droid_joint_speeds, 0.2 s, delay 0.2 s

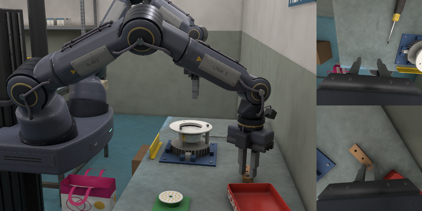R joints -2 64 7 59 -30 62 -34, 626 -145 27, 0 0 -100, 81 -58 0, 22. L joints 13 24 11 101 -29 57 13, 453 273 142, 0 0 -100, -2 -100 0, 47. Torso joints 505. Base. Camera 543 -1013 415, -17 95 -24, 98 18 0

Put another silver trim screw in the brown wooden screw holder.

[-0.18, -0.47, 0.04, 0.25, 0.08, 0.27, 0.11, 0.80, 0.00, 0.00, 0.00, 0.00, 0.00, 0.00, 0.00, 0.57, 0.000, 0.000, 0.000, 0.00]
